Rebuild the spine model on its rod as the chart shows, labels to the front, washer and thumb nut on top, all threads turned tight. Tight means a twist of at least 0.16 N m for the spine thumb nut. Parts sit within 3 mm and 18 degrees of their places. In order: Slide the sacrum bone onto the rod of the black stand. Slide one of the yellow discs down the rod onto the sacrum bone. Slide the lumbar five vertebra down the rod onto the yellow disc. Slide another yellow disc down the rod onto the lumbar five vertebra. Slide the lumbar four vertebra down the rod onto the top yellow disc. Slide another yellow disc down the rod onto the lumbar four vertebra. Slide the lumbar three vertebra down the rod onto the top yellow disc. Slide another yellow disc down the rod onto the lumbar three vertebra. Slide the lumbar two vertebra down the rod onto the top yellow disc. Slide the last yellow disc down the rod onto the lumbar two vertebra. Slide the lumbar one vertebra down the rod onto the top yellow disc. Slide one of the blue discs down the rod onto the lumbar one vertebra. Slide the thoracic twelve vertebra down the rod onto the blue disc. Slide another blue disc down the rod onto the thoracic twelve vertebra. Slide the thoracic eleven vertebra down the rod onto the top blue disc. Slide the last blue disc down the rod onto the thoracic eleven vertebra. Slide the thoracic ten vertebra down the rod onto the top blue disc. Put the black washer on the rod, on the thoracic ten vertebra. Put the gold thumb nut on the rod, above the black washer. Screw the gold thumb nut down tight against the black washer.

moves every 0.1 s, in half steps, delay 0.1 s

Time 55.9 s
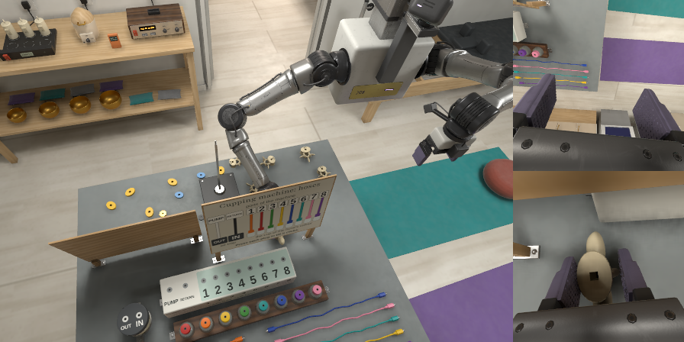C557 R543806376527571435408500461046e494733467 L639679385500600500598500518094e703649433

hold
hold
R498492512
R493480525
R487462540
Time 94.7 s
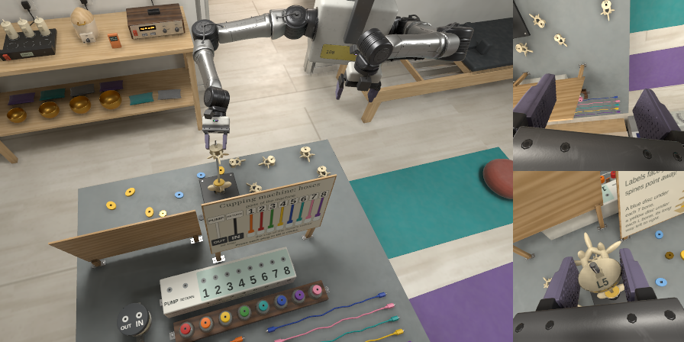C557 R480735427501551414400500499049e463703547 L592679444500600500600500494094e666649475

R500604500
R500604500e510536483
R500604502502502502500
R500602500
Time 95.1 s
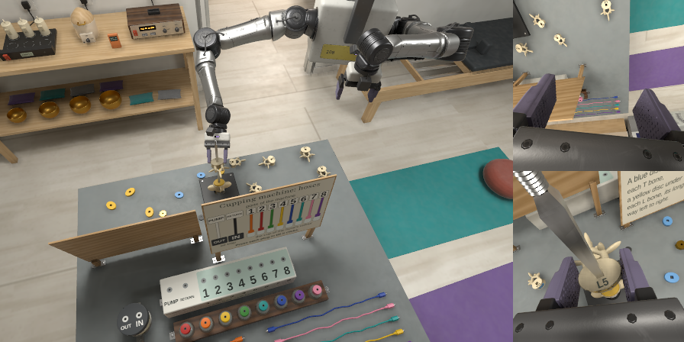C557 R480758427501551414400500499049e465710544 L592679444500600500600500494094e666649475

R502598500500500500500e521570493
R502586502e524578501
R500566502e521562503
R500548502e516544502
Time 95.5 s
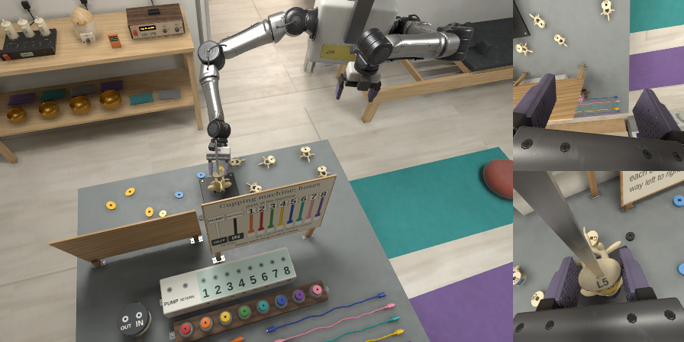C557 R480778427501551414400500499049e469724542 L592679444500600500600500494094e666649475

R502530500e512530500
R502520500
hold
hold
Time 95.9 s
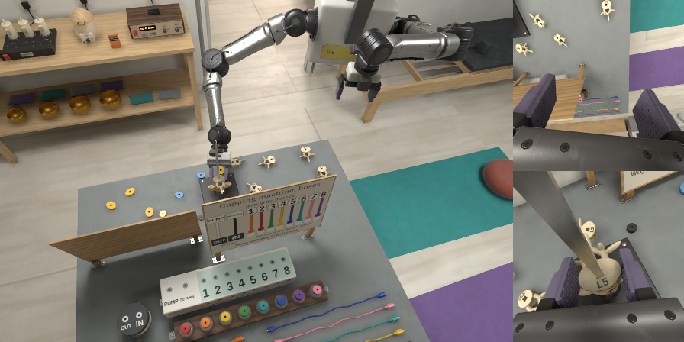C557 R480787427501551414400500499049e472732542 L592679444500600500600500494094e666649475

hold
R500502502500500500518
hold
hold
R500500500
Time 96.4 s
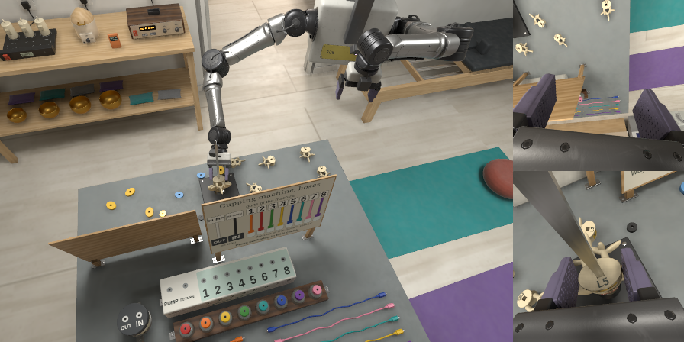C557 R480787428501551414400500499057e472732543 L592679444500600500600500494094e666649475

hold
hold
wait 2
R501496506
R500492518e496504519
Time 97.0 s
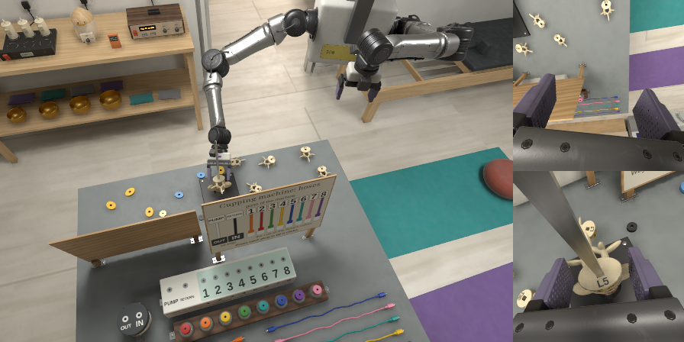C557 R480787428501551414400500499067e472732542 L592679444500600500600500494094e666649475

R499490534e493504539
R497488553e489502556
R496488559502498500500e486492558
R497494553504494497500e484480547
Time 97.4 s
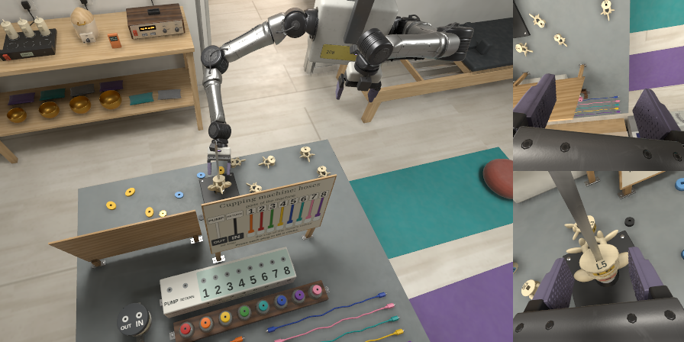C557 R480785435501551414400500499067e471732551 L592679444500600500600500494094e666649475

R498498545504488499500
R496502547506484503500
R493510551508482503500
R493518553506480501500
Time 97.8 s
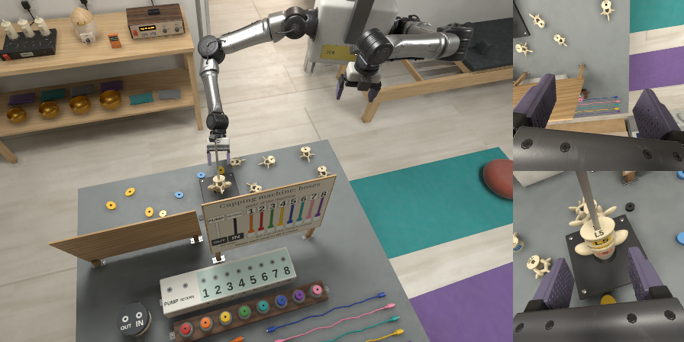C557 R479784446507554416400500491067e467724558 L592679444500600500600500494094e666649475

R491522556504480501500
R491534554500480500500
R492546547497482496500
R500554530493484495500
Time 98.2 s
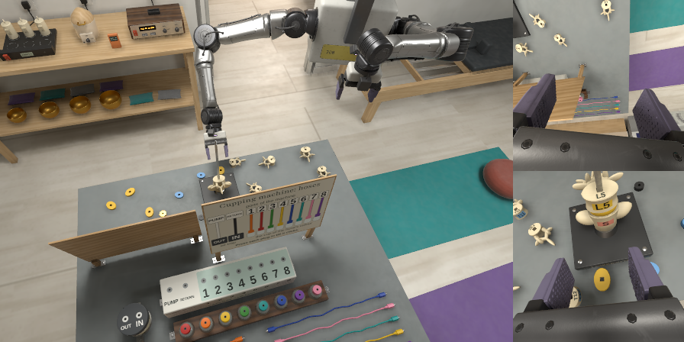C557 R477789458519557420403499477067e463713559 L592679444500600500600500494094e666649475

R506558511492486497500
R508550497494490499500
R505532491
R501516494
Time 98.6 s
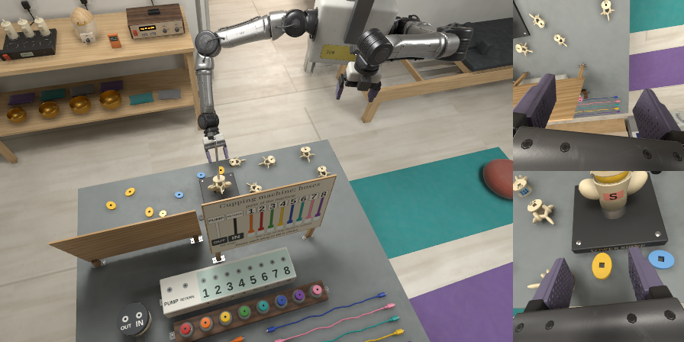C557 R478801461529552419406500467067e465718555 L592679444500600500600500494094e666649475

R500506498500500500500
hold
hold
R500500500500500500486
hold
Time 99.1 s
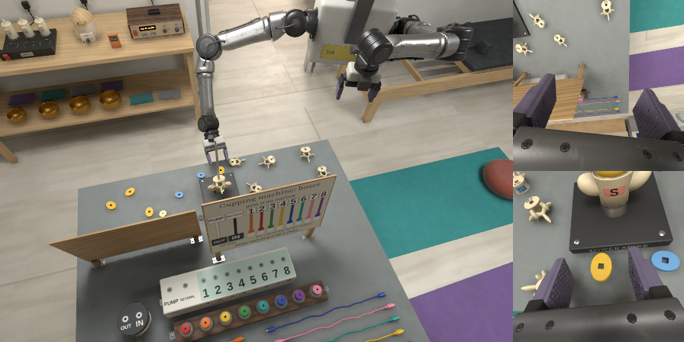C557 R478803460529552419406500466067e466720554 L592679444500600500600500494094e666649475

hold
hold
hold
hold
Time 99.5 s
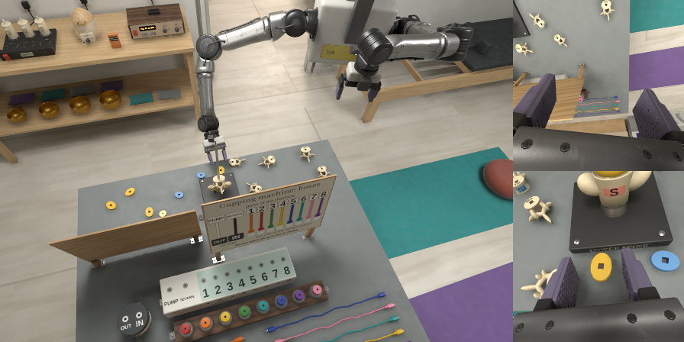C557 R478803460529552419406500466053e466720554 L592679444500600500600500494094e666649475

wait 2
R502504498
R505512489500498500500
R510520483500496500500
R511528478500496500500
R509534481
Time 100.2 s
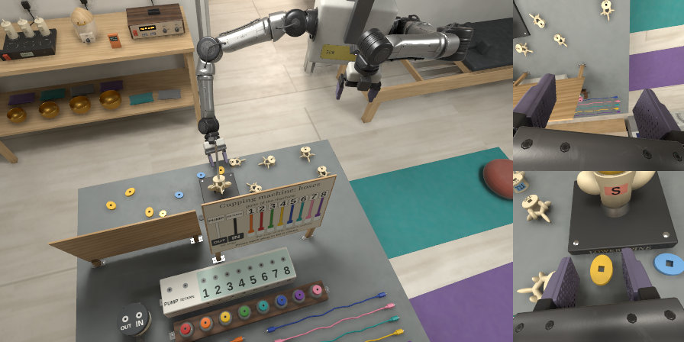C557 R479805458530552420406500465053e467722552 L592679444500600500600500494094e666649475

R506530485500498500500
R503520492
R501510496
R500504500
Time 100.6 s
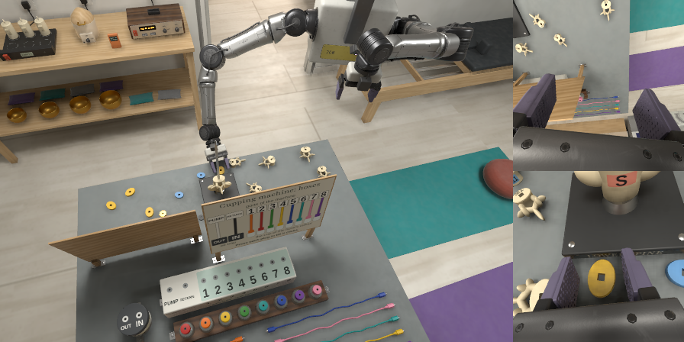C557 R480811455532551420407500463053e469727547 L592679444500600500600500494094e666649475

hold
hold
R500500500500500500470
hold
hold
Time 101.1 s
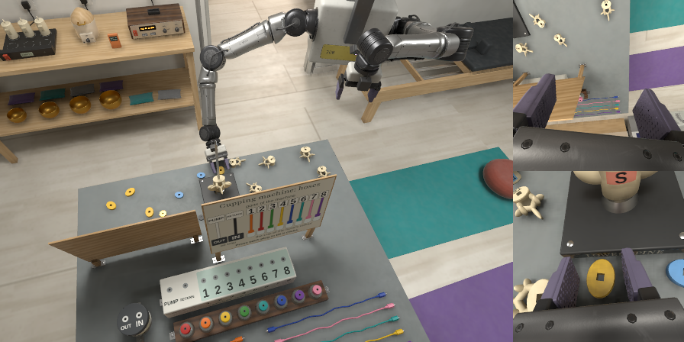C557 R480812455531552420407500463053e470728547 L592679444500600500600500494094e666649475

hold
hold
hold
hold
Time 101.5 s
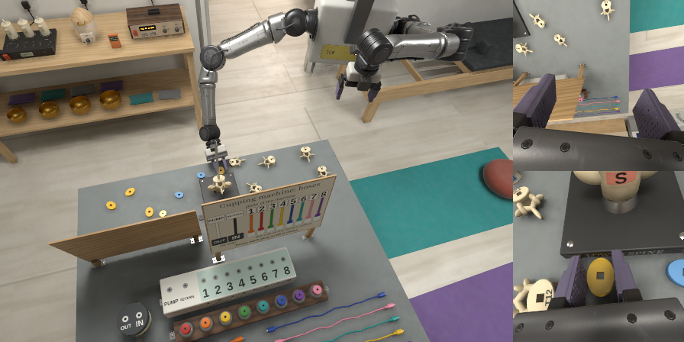C557 R480812455531552420407500463032e470728547 L592679444500600500600500494094e666649475

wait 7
R500486500
R502468500
R499442496
R501422494498500498500
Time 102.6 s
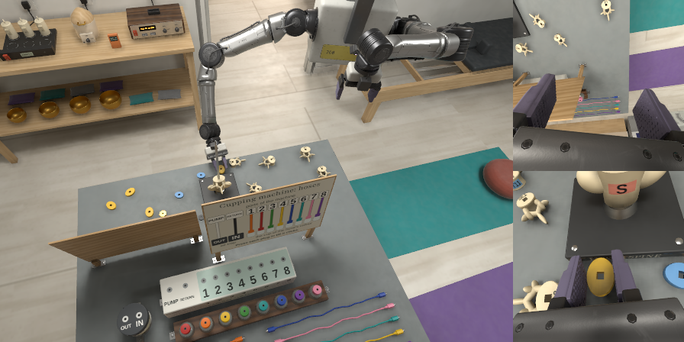C557 R481807455531552420407500463032e468725548 L592679444500600500600500494094e666649475

R501414494489504491500
R503414494479508483500
R503426495470514474500
R499438496465520468500
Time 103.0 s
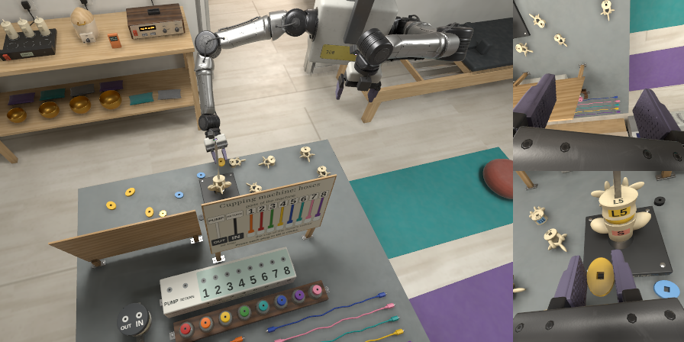C557 R481789453532540414406505467032e465717554 L592679444500600500600500494094e666649475

R497444496465524466500
R497440496467528468500
R499434494474534469500
R501430492478536473500
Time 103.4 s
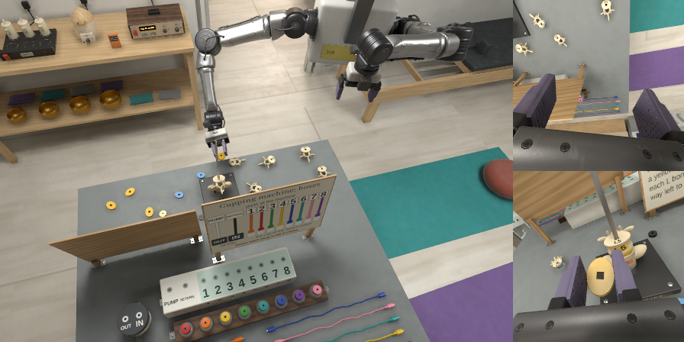C557 R481775453520511403404522483032e465717559 L592679444500600500600500494094e666649475

R501428492485536476500
R501428492489536479500
R503430490496536482500
R505432489502536488500
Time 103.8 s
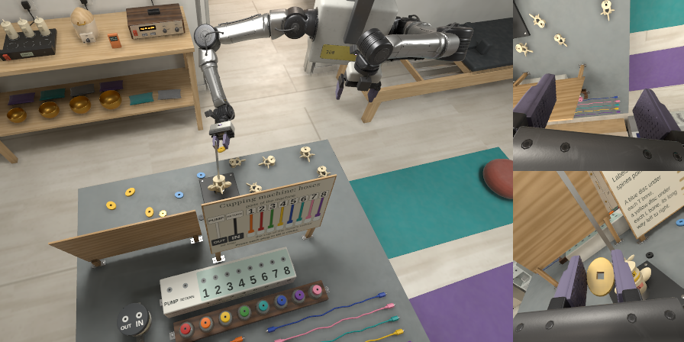C557 R482760451494499400408538506032e464714561 L592679444500600500600500494094e666649475

R505430489509534493500
R505430489514532496500
R504428485518532500500
R506430485522532501500
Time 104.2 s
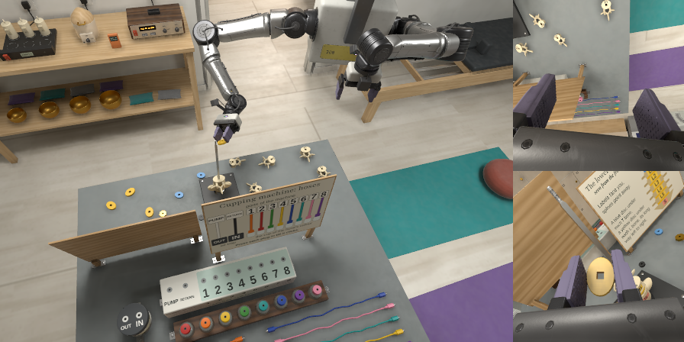C557 R483744448469507405414541532032e463710560 L592679444500600500600500494094e666649475

R506428483527530504500
R503428479531530508500e509516450
R500426472537532507500e516524427
R497430464541532506500
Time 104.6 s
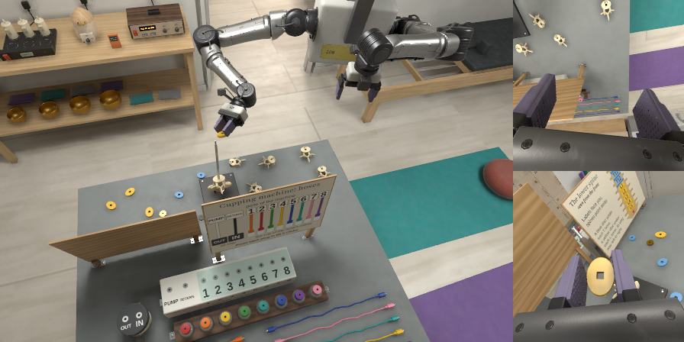C557 R483728444447524419424528558032e464712553 L592679444500600500600500494094e666649475

R490444457541532503500
R484458454538532499500
R481474452530530498500
R480488456522526497500
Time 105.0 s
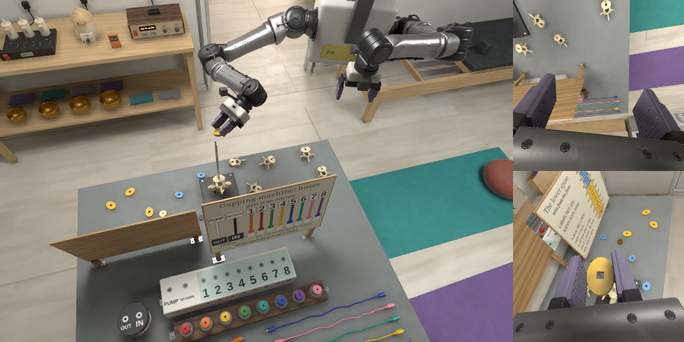C557 R481716435430545444440507580032e471717531 L592679444500600500600500494094e666649475

R482500468514518496500
R487502480508512497500
R493502491
R497502496
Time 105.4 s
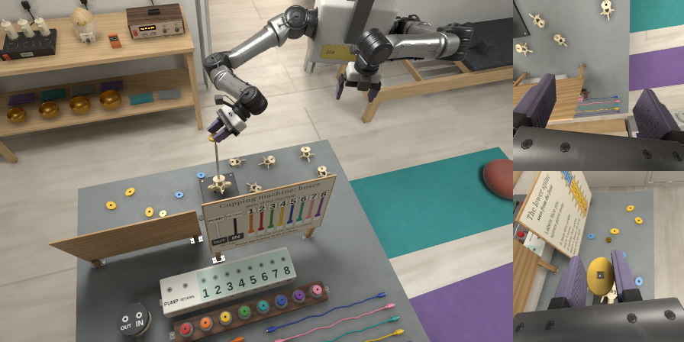C557 R478716429426552458450500587032e477718518 L592679444500600500600500494094e666649475

hold
hold
R500504502500508500500
R500510502500514500500
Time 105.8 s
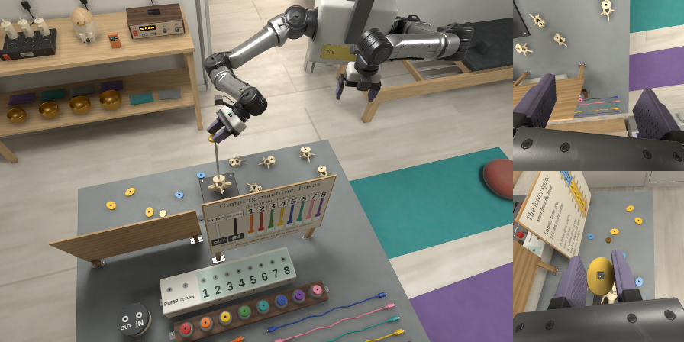C557 R477716429425551458451500587032e478718518 L592679444500600500600500494094e666649475

R502516502500514500500
R503520504500512500500
R500520502500508500500
R500516500
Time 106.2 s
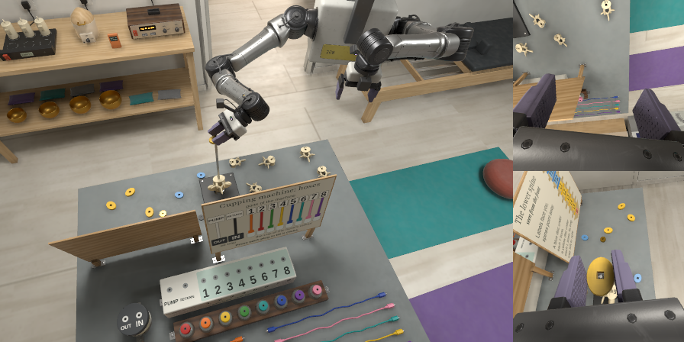C557 R478720429421551466460500592032e480719515 L592679444500600500600500494094e666649475

hold
R500502500
hold
hold
R500512500
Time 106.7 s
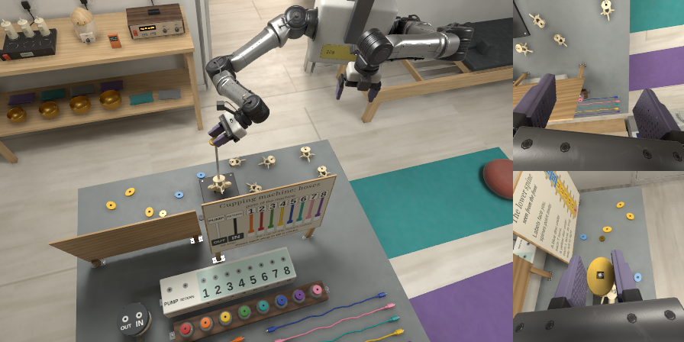C557 R478721429421551466461500592032e480720515 L592679444500600500600500494094e666649475

R500526500
R500540500
R500552500
R500572500
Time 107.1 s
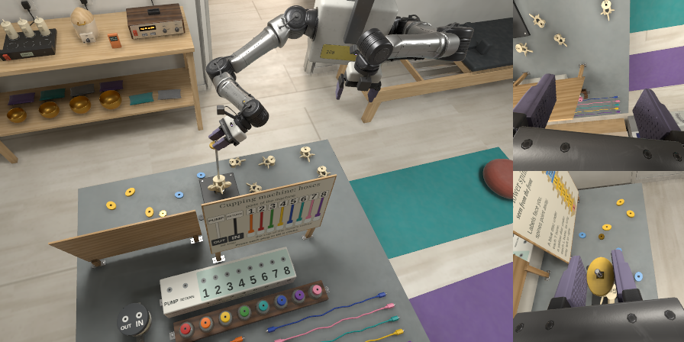C557 R478728429421551466461500592032e480722516 L592679444500600500600500494094e666649475

R500590500
R500602502
R502608502
R500610502
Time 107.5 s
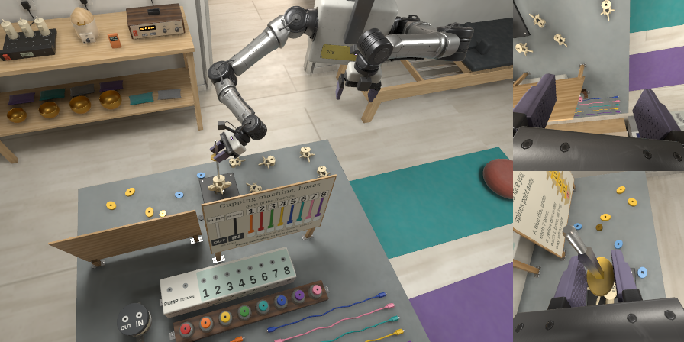C557 R477748429421551466461500592032e481729519 L592679444500600500600500494094e666649475

R500610502
R500604500
R500596502
R500574502
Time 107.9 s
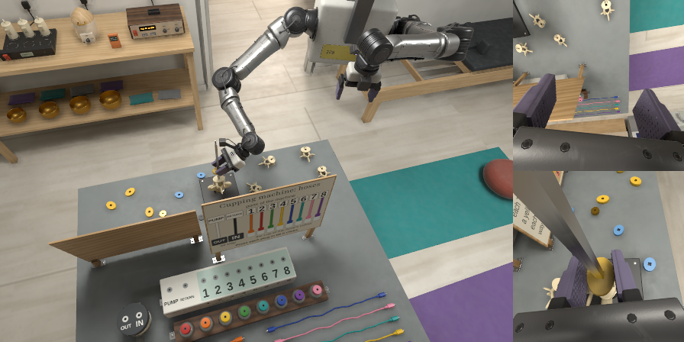C557 R478771429421551466461500592032e485738521 L592679444500600500600500494094e666649475

R500554502
R500534502
R500522502
hold
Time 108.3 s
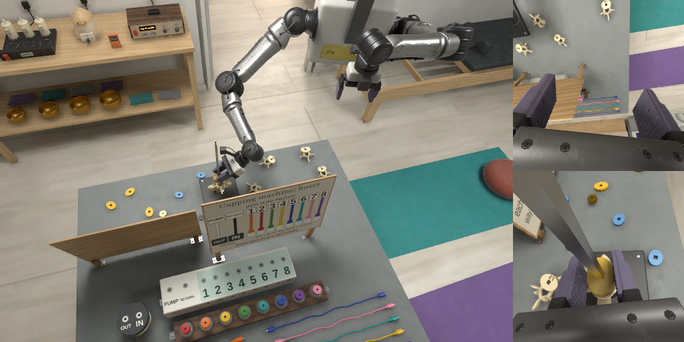C557 R478782429421551466460500592032e488743521 L592679444500600500600500494094e666649475

R500502502
hold
hold
R500502502500500500535
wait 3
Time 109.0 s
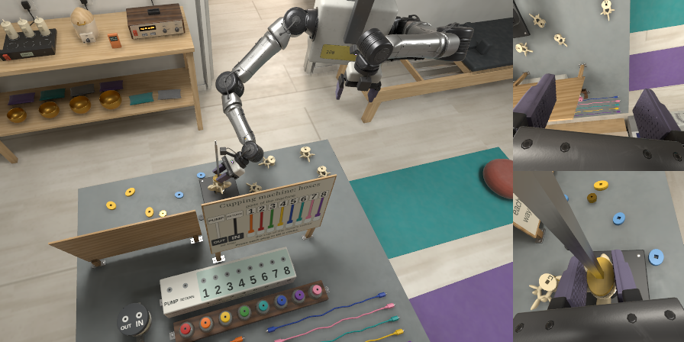C557 R478783429421551466460500592035e489743521 L592679444500600500600500494094e666649475

R500500500
hold
hold
hold
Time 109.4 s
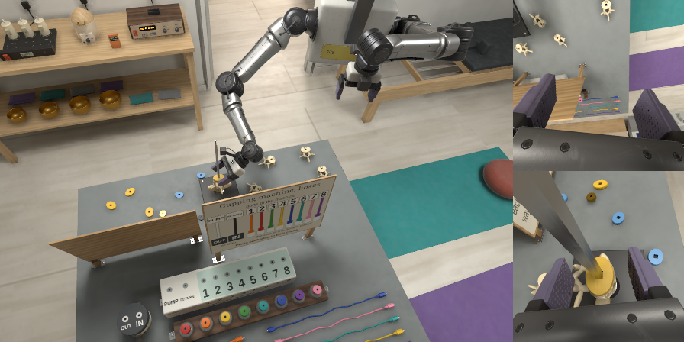C557 R478783429421551466460500592067e489743521 L592679444500600500600500494094e666649475

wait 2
R506496503
R519492507
R537490517
R556488529
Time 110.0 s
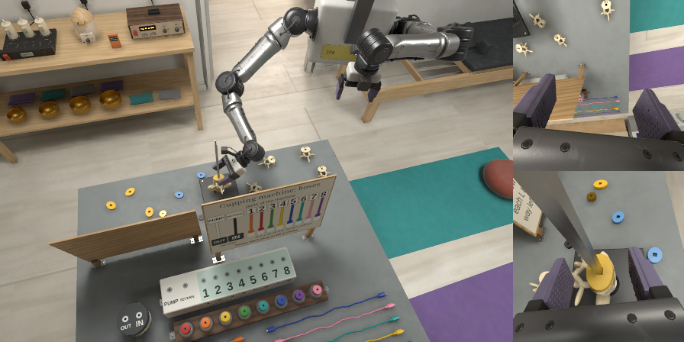C557 R479782430421551466460500592067e489743521 L592679444500600500600500494094e666649475

R572488539500494500500
R581492547498484502500
R584498553499476506500
R586504557497468506500
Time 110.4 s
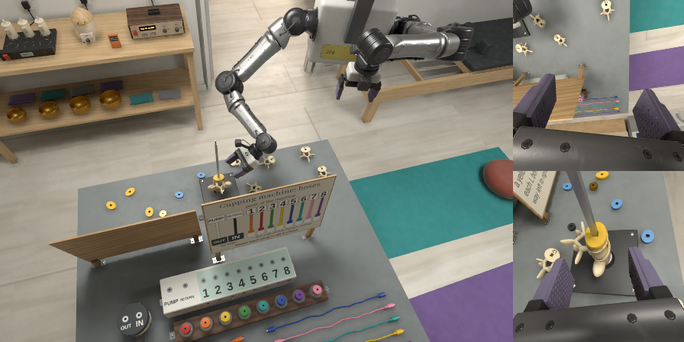C557 R494779438423551461455501589067e488745525 L592679444500600500600500494094e666649475

R586506557495462507500
R585510559495458507500
R585514561495458507500
R587516561495460507500
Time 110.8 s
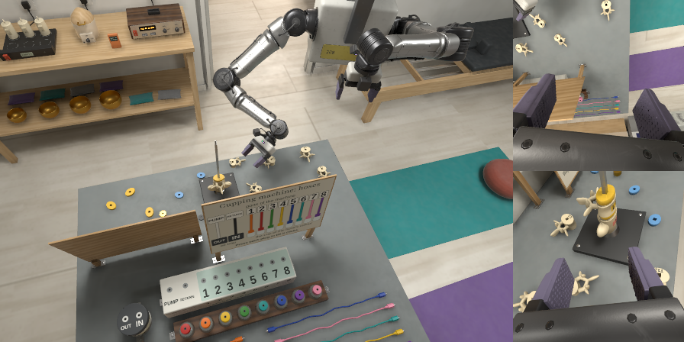C557 R513780450434545440433500574067e484746533 L592679444500600500600500494094e666649475

R587516561493460505500e495506525
R587514563493458505500
R585514563493458505500
R587516563492458503500
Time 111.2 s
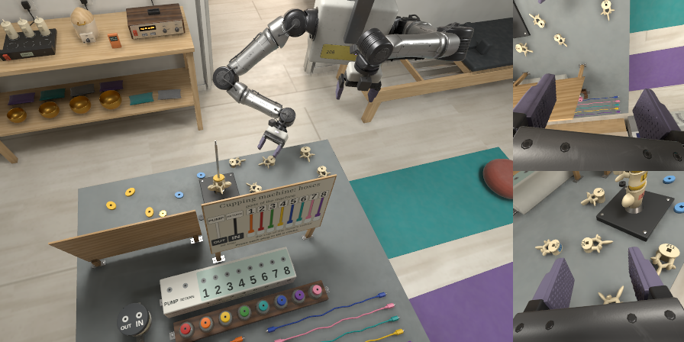C557 R532783464454539420413500550067e483748539 L592679444500600500600500494094e666649475

R588514565492458501500
R588514565492458501500
R590516564490458501500
R589518563490458501500
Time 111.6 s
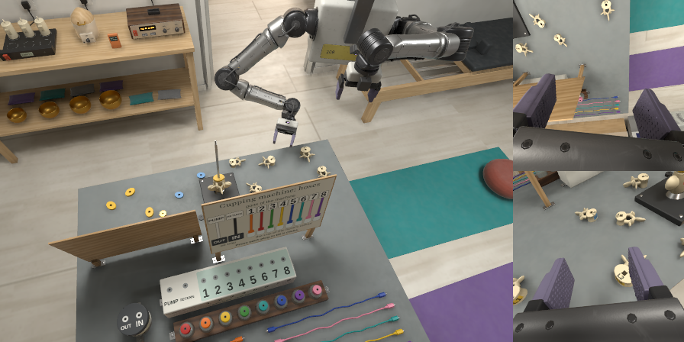C557 R552786478481533408402500521067e485752544 L592679444500600500600500494094e666649475

R587522559492458501500e515520506
R584528551492460499500
R574536536494466499500
R557544520496476499500
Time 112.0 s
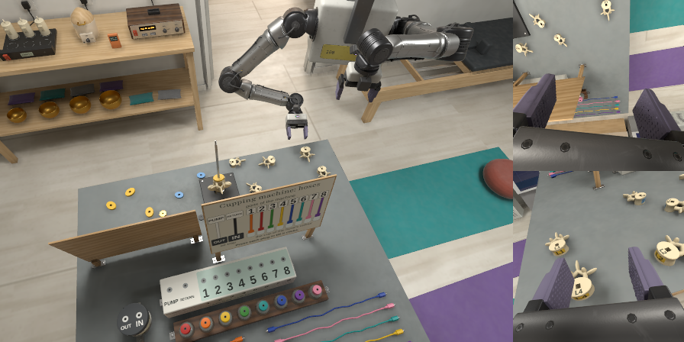C557 R571791491510527404401500490067e488757547 L592679444500600500600500494094e666649475

R537544503498484498500
R519534491498490500500
R507522489
hold
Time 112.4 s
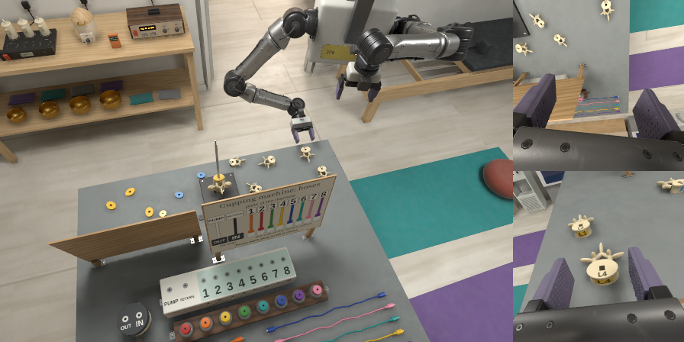C557 R580800493523524406403500476067e493761546 L592679444500600500600500494094e666649475

hold
R498500500
hold
hold
